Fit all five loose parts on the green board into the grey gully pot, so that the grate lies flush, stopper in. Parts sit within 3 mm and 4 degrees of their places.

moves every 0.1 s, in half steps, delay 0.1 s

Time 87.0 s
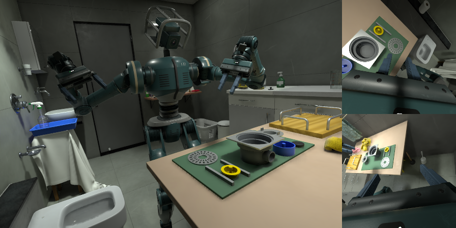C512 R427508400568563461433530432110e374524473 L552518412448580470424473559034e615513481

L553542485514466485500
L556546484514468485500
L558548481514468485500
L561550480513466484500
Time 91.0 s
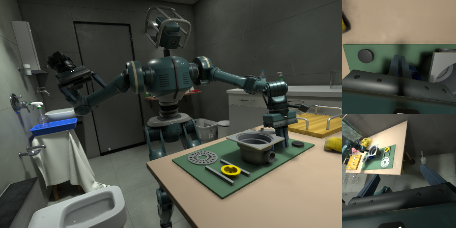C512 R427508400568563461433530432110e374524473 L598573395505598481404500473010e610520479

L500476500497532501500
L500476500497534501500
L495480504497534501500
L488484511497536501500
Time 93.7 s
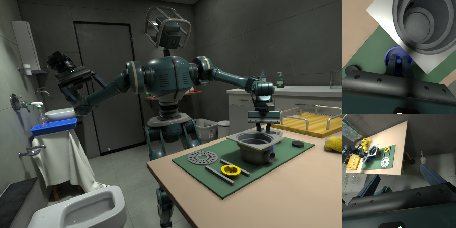C512 R427508400568563461433530432110e374524473 L584573405486596476412500548013e616522489

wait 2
L500502500500500500497
L502502501500500500497
L502502501500500500497
L500502500500500500497
hold
L506496499
L512484496
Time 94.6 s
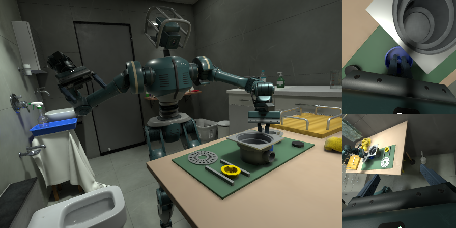C512 R427508400568563461433530432110e374524473 L584573405486596476412500548011e616522490

L523468494
L533456490
L533444490500498500500
L520434494500496500500
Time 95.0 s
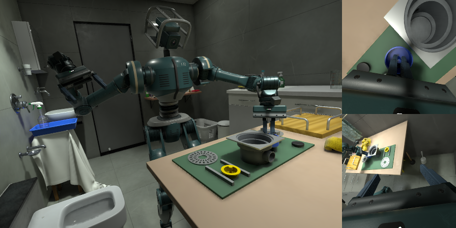C512 R427508400568563461433530432110e374524473 L590566404487596476412500548011e617519489

L507426497500494500500
L493424496500494500500
L478438486500492500500
L457460471500488500500
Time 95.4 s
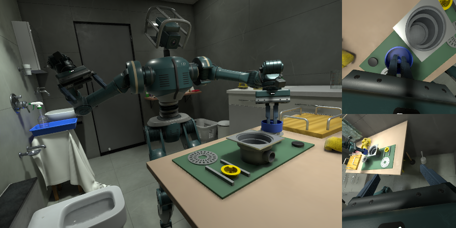C512 R427508400568563461433530432110e374524473 L591551403488596475410500544011e619513488

L439482462500486500500
L429494456501486498500
L429500456500486500500
L432502458498488499500
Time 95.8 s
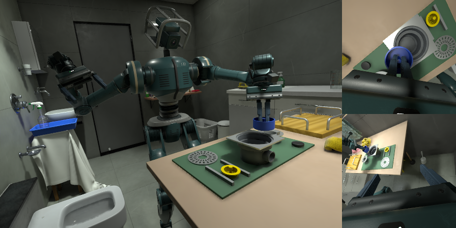C512 R427508400568563461433530432110e374524473 L578547395490596475406500535011e613512478

L447508468498490499500
L464516479500490500500
L483518489500492500500
L495510497
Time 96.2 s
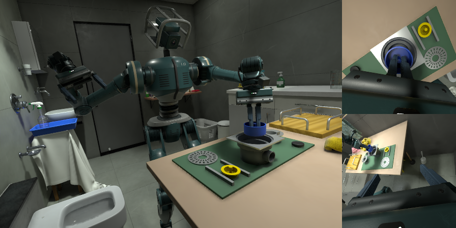C512 R427508400568563461433530432110e374524473 L568549389492596474404500527011e605512469

L498502499
hold
L500500500
hold
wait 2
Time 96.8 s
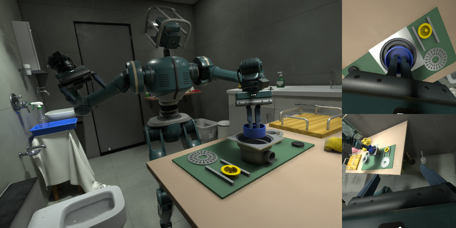C512 R427508400568563461433530432110e374524473 L567550389493596473404500527011e604513469

L500516500
L500534500
L500554500
L500564500
